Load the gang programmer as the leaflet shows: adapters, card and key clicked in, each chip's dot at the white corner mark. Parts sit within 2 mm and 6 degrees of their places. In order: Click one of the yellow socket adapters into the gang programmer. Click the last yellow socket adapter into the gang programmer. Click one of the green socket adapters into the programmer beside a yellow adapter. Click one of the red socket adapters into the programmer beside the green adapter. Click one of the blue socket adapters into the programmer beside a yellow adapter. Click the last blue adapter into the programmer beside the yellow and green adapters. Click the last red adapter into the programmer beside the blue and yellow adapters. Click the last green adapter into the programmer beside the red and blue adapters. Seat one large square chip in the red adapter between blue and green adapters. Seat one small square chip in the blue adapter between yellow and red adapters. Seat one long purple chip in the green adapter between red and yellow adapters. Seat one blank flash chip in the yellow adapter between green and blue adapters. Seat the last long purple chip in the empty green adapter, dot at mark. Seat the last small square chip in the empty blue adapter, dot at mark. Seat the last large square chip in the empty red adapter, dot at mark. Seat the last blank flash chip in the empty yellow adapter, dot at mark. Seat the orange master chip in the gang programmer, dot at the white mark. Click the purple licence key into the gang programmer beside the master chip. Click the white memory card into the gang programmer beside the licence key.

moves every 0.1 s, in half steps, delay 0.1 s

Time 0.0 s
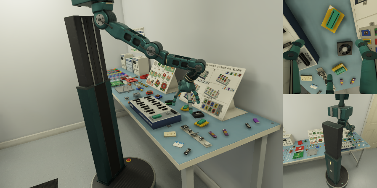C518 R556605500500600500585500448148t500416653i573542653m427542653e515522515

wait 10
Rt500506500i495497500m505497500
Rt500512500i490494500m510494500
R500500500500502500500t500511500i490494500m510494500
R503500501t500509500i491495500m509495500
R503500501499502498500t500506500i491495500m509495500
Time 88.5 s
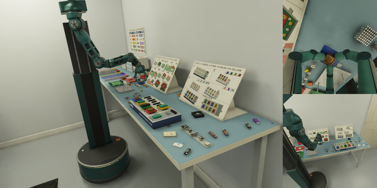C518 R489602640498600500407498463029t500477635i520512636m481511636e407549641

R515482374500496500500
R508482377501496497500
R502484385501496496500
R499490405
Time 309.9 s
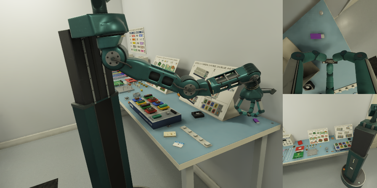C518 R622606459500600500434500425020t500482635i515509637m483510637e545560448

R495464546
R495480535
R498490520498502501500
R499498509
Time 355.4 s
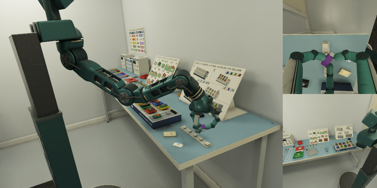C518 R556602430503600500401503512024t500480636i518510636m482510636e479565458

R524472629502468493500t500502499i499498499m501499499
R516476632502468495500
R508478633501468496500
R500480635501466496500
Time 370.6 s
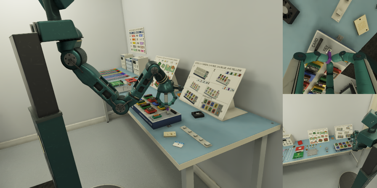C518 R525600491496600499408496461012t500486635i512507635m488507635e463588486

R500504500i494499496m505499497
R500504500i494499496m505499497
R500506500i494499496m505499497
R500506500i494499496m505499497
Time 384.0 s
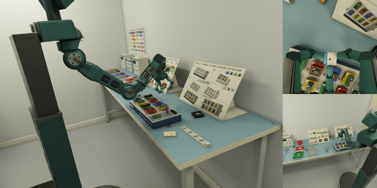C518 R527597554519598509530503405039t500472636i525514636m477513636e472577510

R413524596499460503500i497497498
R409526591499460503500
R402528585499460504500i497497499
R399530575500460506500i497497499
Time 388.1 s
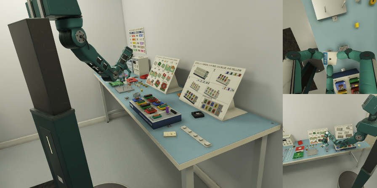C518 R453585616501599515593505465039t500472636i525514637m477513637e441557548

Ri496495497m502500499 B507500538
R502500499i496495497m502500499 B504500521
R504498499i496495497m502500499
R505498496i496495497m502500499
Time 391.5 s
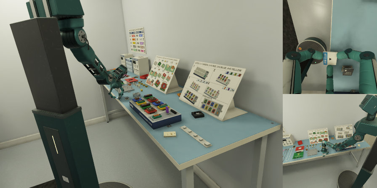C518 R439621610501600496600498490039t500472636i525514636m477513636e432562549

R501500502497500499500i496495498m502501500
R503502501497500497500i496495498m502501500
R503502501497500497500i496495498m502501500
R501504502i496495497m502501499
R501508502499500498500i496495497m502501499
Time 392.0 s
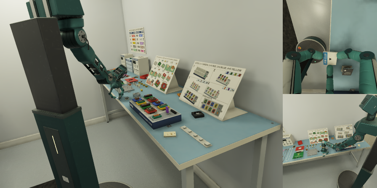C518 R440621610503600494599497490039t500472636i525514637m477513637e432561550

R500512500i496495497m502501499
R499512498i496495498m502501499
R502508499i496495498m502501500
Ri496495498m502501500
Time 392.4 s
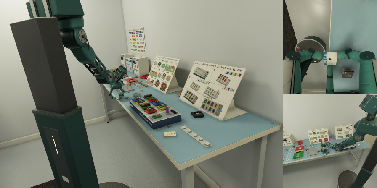C518 R439623610504600493599496490039t500472636i525514636m477513636e432561550

Rt500502499i498497499m501501500
R500502500t500501500i500499500
Rt500499500i501500500m499500500
Rt500498500i502501500m498501500
Rt500497500i503502501m497502500
Rt500497500i504502501m497502500
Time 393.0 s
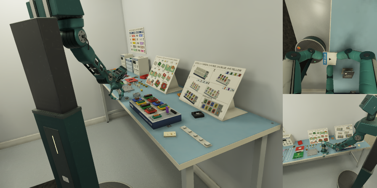C518 R440624610504600493599496490040t500471637i525514636m476514636e432561550

Ri504503502
Ri505503503
Rt500499500
Ri505503503
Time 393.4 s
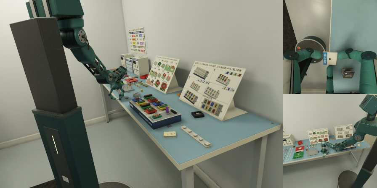C518 R439623610504600493599496490045t500468636i526515636m474515637e432561550

hold
Ri505503503
Ri506503503
R503498501t500504500i498499501m504498500
R503486501t500510500i496498500
R501466502t500511500i494496499m504497500
R499438504500502500500t500505500i495497499m504497500
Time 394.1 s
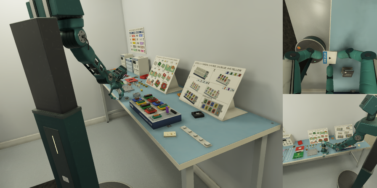C518 R440622610504600493599496490041t500471637i526515637m476514637e432561550

R496420512507504495500t500502500i495497500m504497500
R488418527515510482500t500497500i499500500m501500500
R482438527520512466500t500500499i497498498m503498498
R477480506516508450500t500502500i498499500m502499500
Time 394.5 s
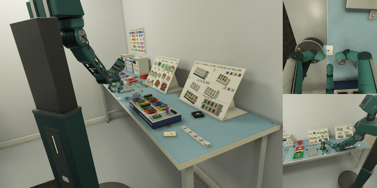C518 R439607613510600499599490486030t500477637i521512637m480512637e430561550

R481516481511504439500t500501499i497498499m503499499
R492530465507500434500t500500501i500500501m500500501
R501530460502496432500t500501500i499499500m501499500
R508526463498492429500t500503499i497498498m503498498
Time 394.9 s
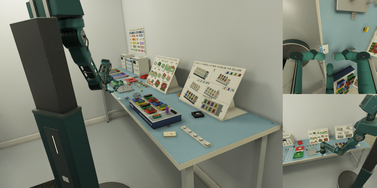C518 R437607611551586506585451480026t500478636i518511636m482510636e417569541

R510520473497486429500t500501500i500500501m500500501
R505512483495482432500i501500501m499501501
R497508492495480432500
R487508505496474434500
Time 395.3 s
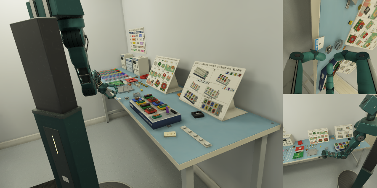C518 R439610605586549511550414489024t500479636i518510636m483510636e408573532

R479514512498470439500
R473528514498470452500
R475540509497476467500
R484546501498484482500
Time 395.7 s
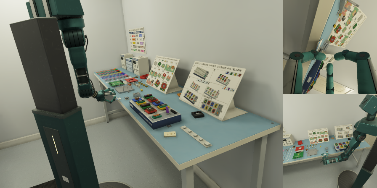C518 R435613608595508530509400498026t500479636i518511637m482511637e403574530

R492544496497490492500
R498532494
R501520496
hold
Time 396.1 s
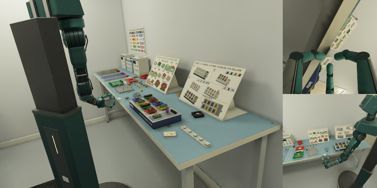C518 R432621608593499538499400500026t500479636i518511637m482511637e401573532

hold
R502500499
hold
hold
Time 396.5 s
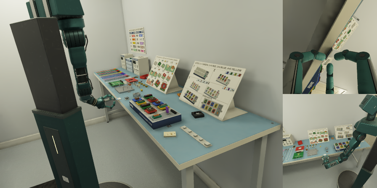C518 R433622607593500538500400500026t500479636i518511637m482511637e401572532

R512500504
R522500509
R527500512
R525500510
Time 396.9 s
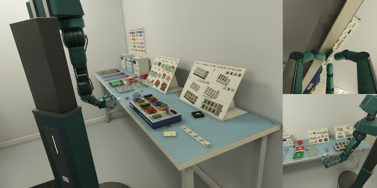C518 R435622608593500538500400500026t500479636i518511637m482511637e402572532

R517500507
hold
hold
Rt500503500i497499500m503499500
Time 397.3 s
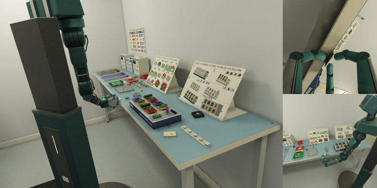C518 R439622610593500538500400500026t500479636i518511637m482511637e403572533

Rt500505500i496497500m504497500
Rt500505500
Rt500504500i495497500m505497500
Rt500504500i495497500m505497500
Rt500504500
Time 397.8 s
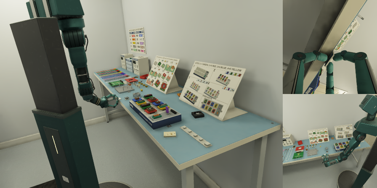C518 R439622610593500538500400500016t500484636i514508637m486508637e403572533

Rt500504500i495497500m505497500
Rt500504500i495497500m505497500
Rt500499500
Ri499499499m506497499
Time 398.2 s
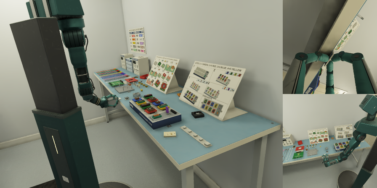C518 R439622610593500538500400500006t500488637i510506638m490506638e403572533

Rt500502498i497498497m503498497
Rt500505497i495497495m505497495
Rt500507496i493496494m507496493
hold
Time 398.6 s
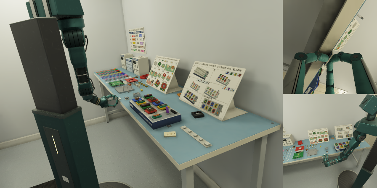C518 R439622610593500538500400500004t500488636i508505637m492505638e403572533

Ri493496495m507496494
hold
Rt500506497
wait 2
R499498498t500510493i488493490m512493490
R499488498t500516488i481489482m519489482
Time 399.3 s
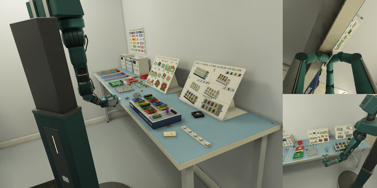C518 R439622610593500538500400500002t500488636i507504636m493504636e403572533

R500468500t500519485i479488478m521488478
R501446502i479488478m521488477
R500422500
R506404498502502499500
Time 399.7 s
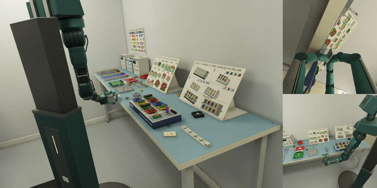C518 R439613610593500538500400500001t500488637i506503635m494503636e404574529

R530402496506514506500
R563410493511528513500
R593438482518542521500
R614464469524550526500
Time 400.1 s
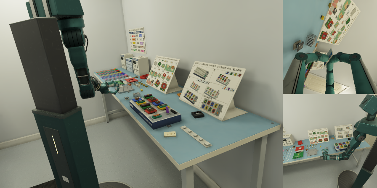C518 R448593608597506525508401494001t500488637i506503635m494503636e407575527

R620480456528554526500
R619488446531556527500
R616492438533558527500
R612496432532558525500
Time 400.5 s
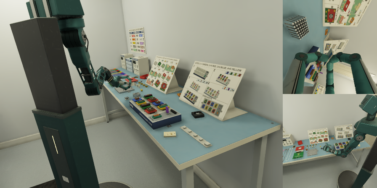C518 R475589596596525487520408466000t500488637i506503635m494503636e415573533

R607500425534558524500
R603502420535560522500
R598500415537560521500
R591502409538560518500
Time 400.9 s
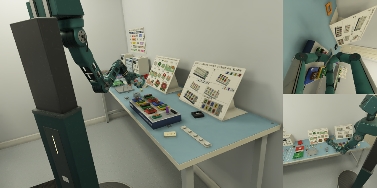C518 R497590577576549457512425435000t500488637i506503635m494503636e428571535

R585500405538560517500
R580500402539560516500
R573498399541560513500
R567498394540562512500
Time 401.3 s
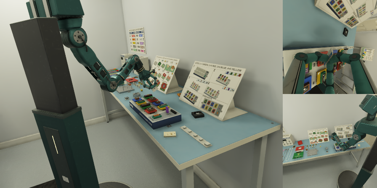C518 R514591556545572447485448416000t500488637i506503635m494503636e442569531

R562496392539562510500
R557494389539560508500
R547494386541560507500
R542492384542560505500
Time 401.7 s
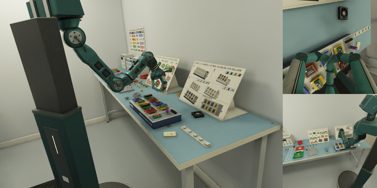C518 R526591531515590458448472420000t500488637i506503635m494503636e454567520

R536492384541560503500
R529494382540558501500
R522504387538556500500
R515516397534550499500
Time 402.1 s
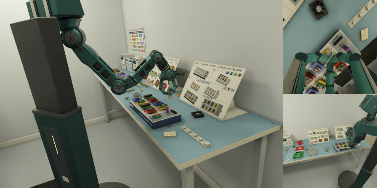C518 R533590506501599486416493445000t500488637i506503635m494503636e461565504

R507540434521530499500
R501558472508512499500
R499552496
R499532503
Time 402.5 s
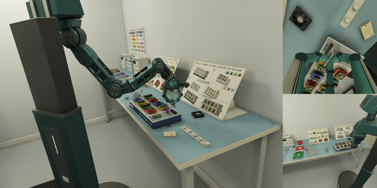C518 R534599495499600500407500463000t500488637i506503635m494503636e458567495

R499516503
R500506500500500500500
hold
hold
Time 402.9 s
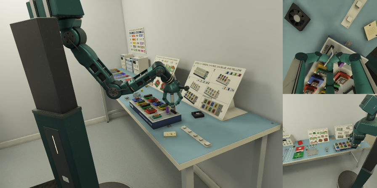C518 R534602495499600500407500463000t500488637i506503635m494503636e457568495

hold
R498498501501500502500
R497500499500500506500
R499500498500500506500
R500500500500500506500
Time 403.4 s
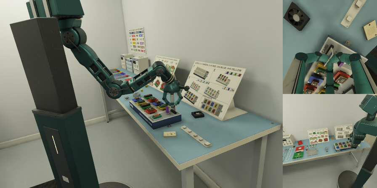C518 R534602495498600500407498463000t500488637i506503635m494503636e457567495

R498502501
R500502500
R500504500
R500504500
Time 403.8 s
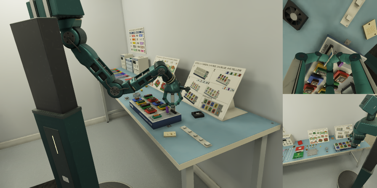C518 R534603495495600500407495463000t500488637i506503635m494503636e459567495

R500506500
R500506500
R498506501
R498508501
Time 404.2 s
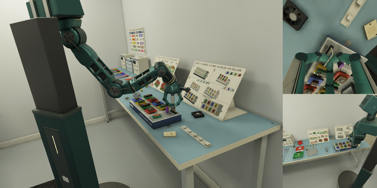C518 R534604495495600500407495463000t500488637i506503635m494503636e458567495

R499510498
R501508497
R501508497
R502508499
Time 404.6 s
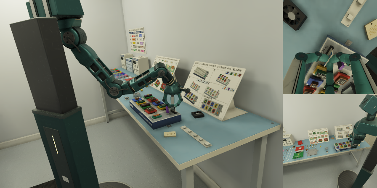C518 R533605495495600500407495463000t500488637i506503635m494503636e458567495

hold
R500508500
hold
hold
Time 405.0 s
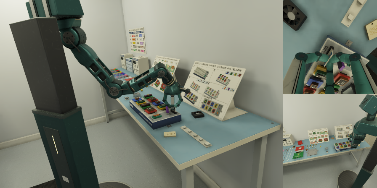C518 R533605495495600500407496463000t500488637i506503635m494503636e458567495

hold
R500502500
R499498498t500515488i484491484m516491484
R502496499t500505496i494496495m506496495
Rt500499500i501500500m499500500
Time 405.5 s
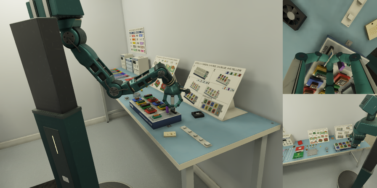C518 R533606495495600500407495463000t500488637i506503635m494503636e458567495

R500496500500500500500t500498500
Rt500498500i502501500m498501500
Rt500498499i502501499m498501499
Rt500495499i506503499m494503499
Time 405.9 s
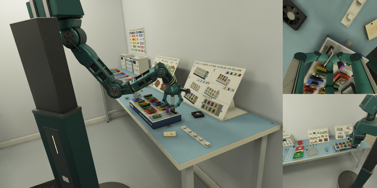C518 R533605495494600500407495463004t500485637i507504636m493504636e458567495

R500500500i506504500m494504500
Rt500499500i505503501
hold
Rt500502500
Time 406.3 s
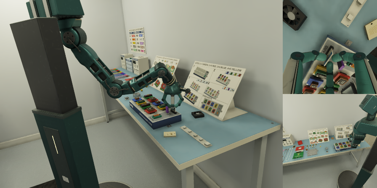C518 R533605495494600500407495463016t500481636i513508635m487508636e458567495

hold
hold
R500494500501500496500
R503486501500500494500
R503484501500500494500
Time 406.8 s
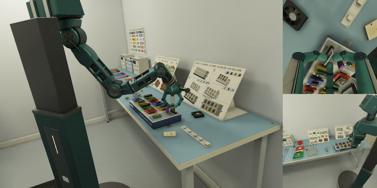C518 R534604495497600500407497463016t500483636i514508636m486508636e458567495

R501484502500498494500
R501492502
R501498502499500498500
Rt500503500i498499500m502499500
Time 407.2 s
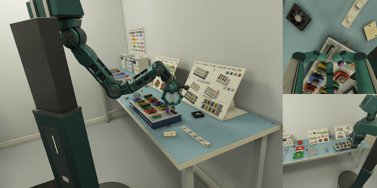C518 R534602495500600500407500462016t500483636i514508636m486508636e457568495

R500500500t500505500i496498500m504498500
Rt500505500
Rt500505500i496498500m504498500
Rt500504500i496498500m504498500
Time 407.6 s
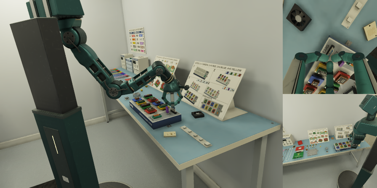C518 R534602495500600500407500462008t500488636i511506636m489506636e457568495

Rt500505500i496498500m504498500
Rt500505500i496498500m504498500
Rt500505500i496498500m504498500
Rt500502499i498499499m502499499
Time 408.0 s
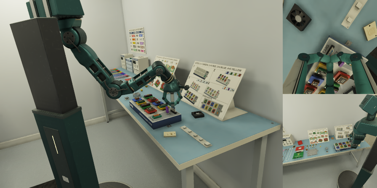C518 R534602495500600500407500462000t500493638i507504637m492504637e457568495

R500502500t500503497i496498497m504498497
R500506500i496497497m505497497
R500510500
R500512500t500504498
R497516499t500510493i487493490m513493490
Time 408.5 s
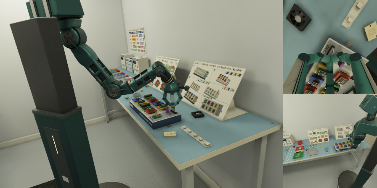C518 R534602495501600500407501462000t500493637i507504637m493504637e456568495

R497518499t500516487i480488481m521488481
R500518500t500519484i477486475m524486475
R499520498i477487476m523487476
R499522498
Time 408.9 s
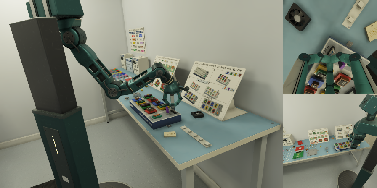C518 R534604495501600500407501462000t500494636i506503636m494503636e456568495

R499524498
hold
hold
hold
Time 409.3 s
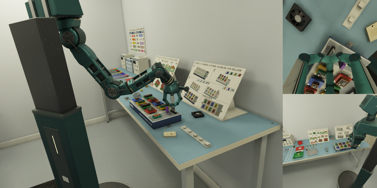C518 R535604495502600500407502462000t500494636i506503636m494503636e456568495

R497510497
R497496497
R499482498
R500470500
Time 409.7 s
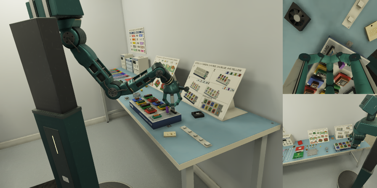C518 R534603495500600500407500462000t500494636i506503636m494503636e456568495

R498478501
R498492501
hold
hold
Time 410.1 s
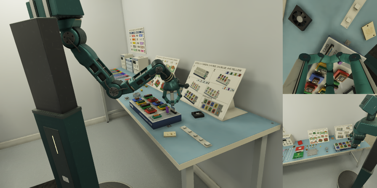C518 R534599495500600500407500462000t500494636i506503636m494503636e457568495

hold
hold
Rt500514488i481489481m519489481
Rt500510491i486492486m514492486
